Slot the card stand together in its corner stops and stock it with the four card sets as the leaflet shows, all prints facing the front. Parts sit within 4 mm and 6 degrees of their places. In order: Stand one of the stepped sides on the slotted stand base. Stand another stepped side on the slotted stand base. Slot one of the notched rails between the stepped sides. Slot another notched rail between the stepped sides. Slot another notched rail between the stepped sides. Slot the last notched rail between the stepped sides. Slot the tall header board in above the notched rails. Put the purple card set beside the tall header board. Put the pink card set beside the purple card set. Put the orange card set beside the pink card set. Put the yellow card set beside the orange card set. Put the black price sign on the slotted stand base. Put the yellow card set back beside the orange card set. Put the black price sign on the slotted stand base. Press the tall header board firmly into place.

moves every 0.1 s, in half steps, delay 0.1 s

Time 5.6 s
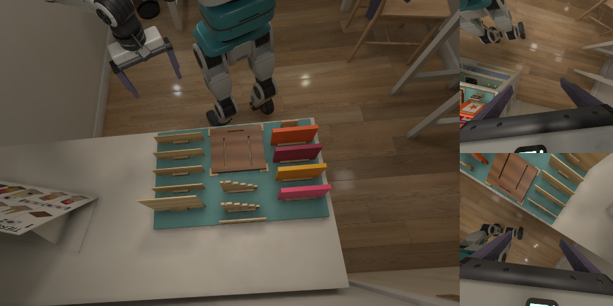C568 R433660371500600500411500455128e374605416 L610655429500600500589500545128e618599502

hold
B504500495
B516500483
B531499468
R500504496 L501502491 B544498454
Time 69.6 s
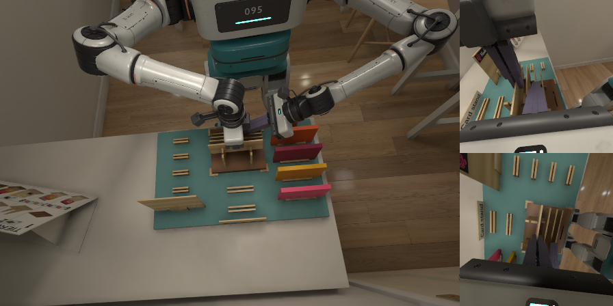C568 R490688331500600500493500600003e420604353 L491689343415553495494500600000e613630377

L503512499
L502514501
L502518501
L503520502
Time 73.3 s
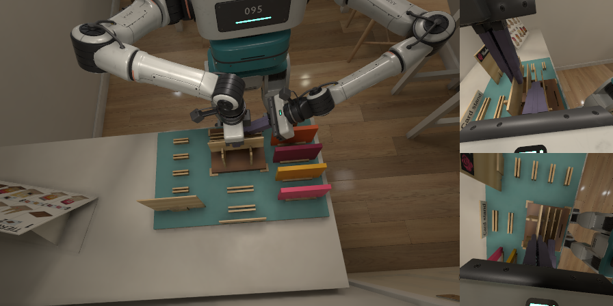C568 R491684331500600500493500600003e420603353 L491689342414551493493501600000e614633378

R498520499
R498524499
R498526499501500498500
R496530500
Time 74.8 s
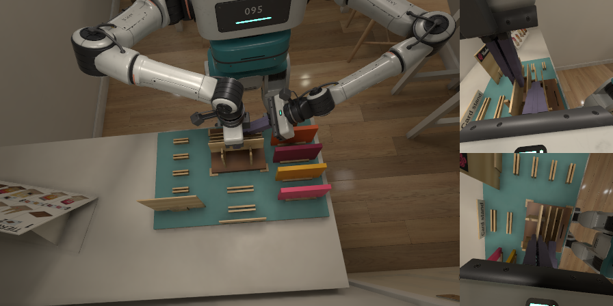C568 R491687331501600500493500600003e419605353 L491689342414551493493501600000e614633378

R498480499
R498480499
R500482500
R500486500e501486505
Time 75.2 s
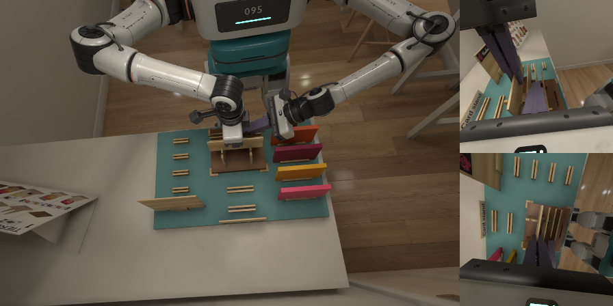C568 R490684331501600500493500600003e419604353 L491689342414551493493501600000e614632378

R498488499
R500480500
R501476503
R501484503
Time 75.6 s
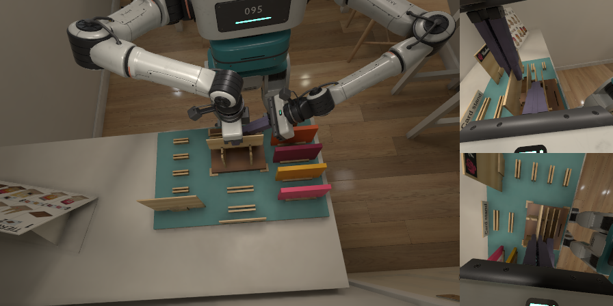C568 R490680331501600500493500600003e419601354 L491689342414551493493501600000e614632378

hold
hold
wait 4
R499502497
hold
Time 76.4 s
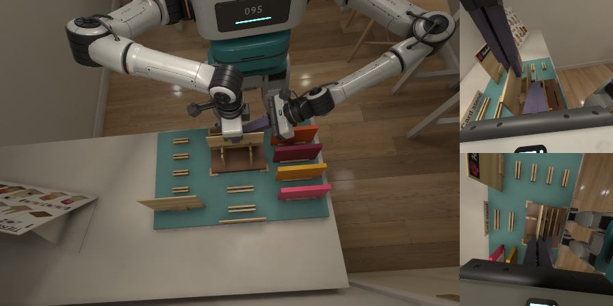C568 R490678332501600500493500600003e419600355 L491689342414551493493501600000e614632378

R501502498
R501502498
hold
R499502497
R499512497
R499520497
R499524495
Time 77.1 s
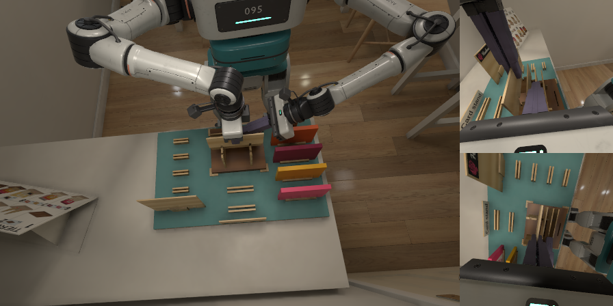C568 R490680332501600500493500600003e419601355 L491689342414551493493501600000e614632378

R499522495499500502500
R499520497
R501518498
R499518497
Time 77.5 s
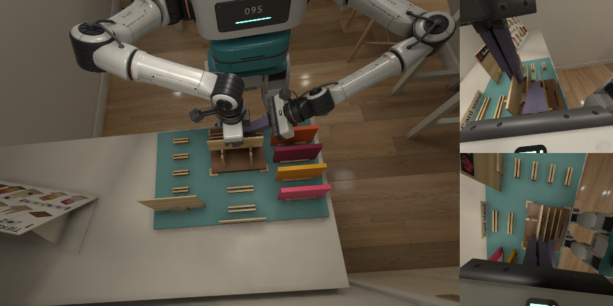C568 R490684331500600500494500600003e420603354 L491689342414551493493501600000e614632378

R498518499
R498518499502500501500
hold
R498510499
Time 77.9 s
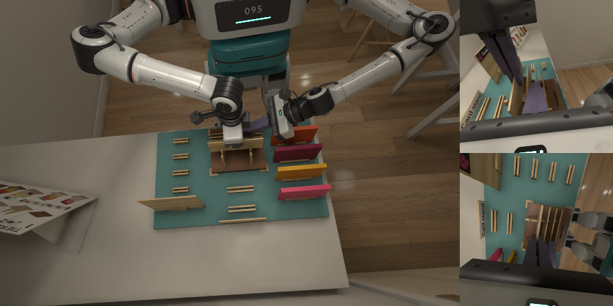C568 R490686331501600500493500600003e419604353 L491689342414551493493501600000e614632378

hold
hold
R498510499
R497512498
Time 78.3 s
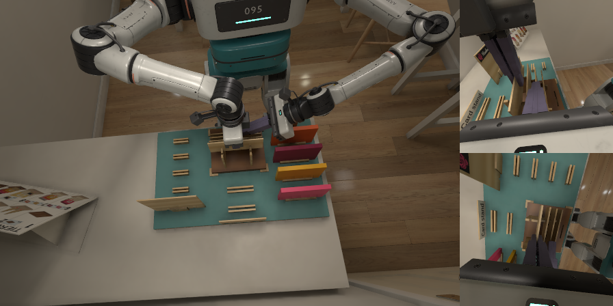C568 R490687331501600500493500600003e419605353 L491689342414551493493501600000e614633378

R498518499
R498522499
R498526499
R498528499501500503500
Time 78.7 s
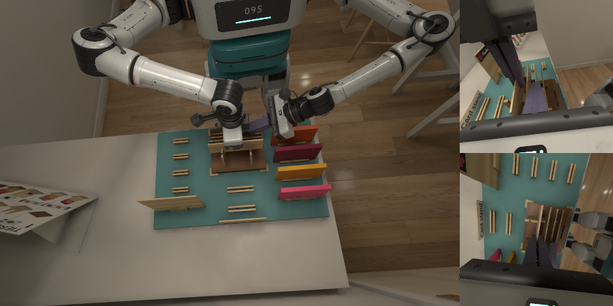C568 R490689331501600500493500600003e419605353 L491689342414551493493501600000e614632378

hold
R498518499
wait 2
L502504501
L504488500e500470500
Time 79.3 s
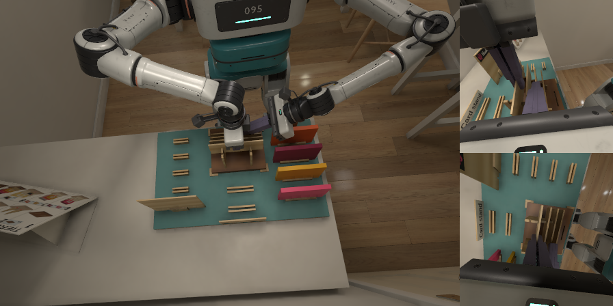C568 R490690331500600500493500600003e420606352 L491689342414551493493501600000e614632378

L518476501
L537470501
L562464501499500497500
L579458500501500491510
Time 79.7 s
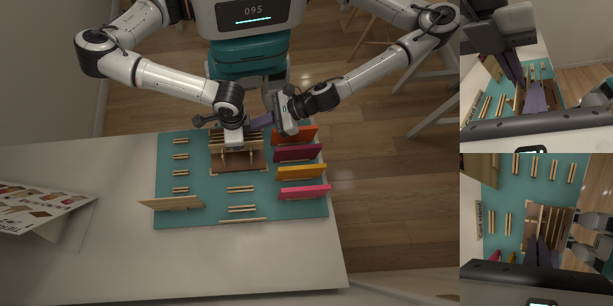C568 R490690331500600500493500600003e420606352 L496685343415553494493500600000e617628381

L591458495502500476508
L597466489504502461513
L595478484505502447500
L591486479505500436514e462402494
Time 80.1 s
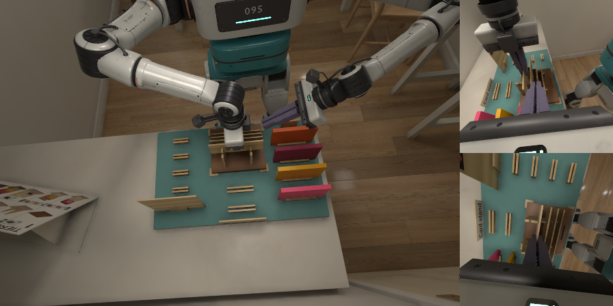C568 R490690331500600500493500600003e420606352 L515676342425566494493501600006e624618391

L587492474504500430500e443400483
L587494474504500430508e434414478
L599494477506500434500e440432484
L612492479505498440500
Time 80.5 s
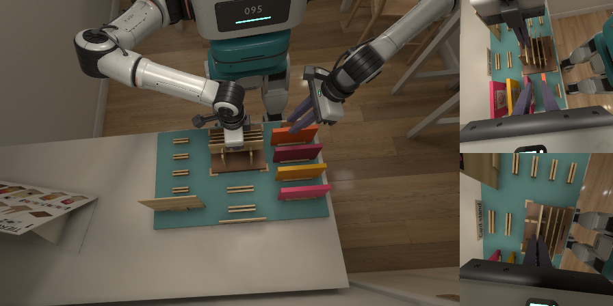C568 R490690331500600500493500600003e420606352 L534673338464593497494501600026e614599389

L614494488503500455500
L606496493501500470500
L584500496500500484500
L556500500501500491503e515498518
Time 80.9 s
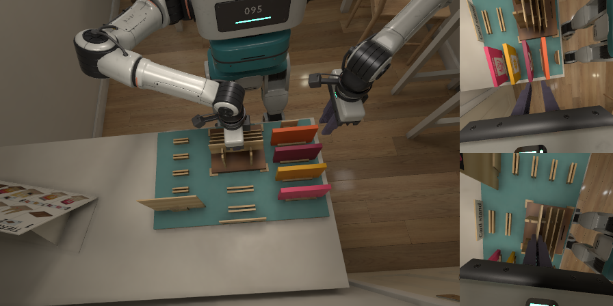C568 R490690331500600500493500600003e420606352 L558672336496600499494500600026e611593390

L528502500
hold
hold
L499502497500500500503
